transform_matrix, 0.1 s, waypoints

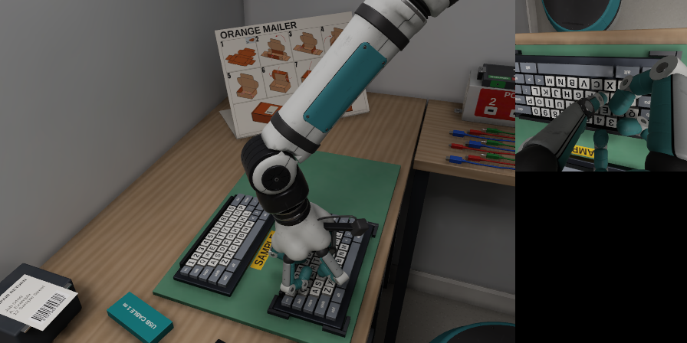R 469 380 43, -25 -24 -94, 69 63 -35, 20, tips 0 0 146, 26 -8 108, 16 22 108, -16 21 108, -26 -8 109. Camera 269 909 625, 43 -71 -55, -87 -49 -4
matrix: -0.676 0.692 -0.253 0.469 0.737 0.633 -0.236 0.380 -0.003 -0.346 -0.938 0.043; gripper: 0.020; thumb: 0.000 0.000 0.146; index: 0.026 -0.008 0.108; middle: 0.016 0.022 0.108; ring: -0.016 0.021 0.108; little: -0.026 -0.008 0.109

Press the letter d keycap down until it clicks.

matrix: -0.685 0.686 -0.244 0.468 0.728 0.643 -0.237 0.379 -0.005 -0.340 -0.940 0.034; gripper: 0.021; index: 0.025 -0.009 0.109
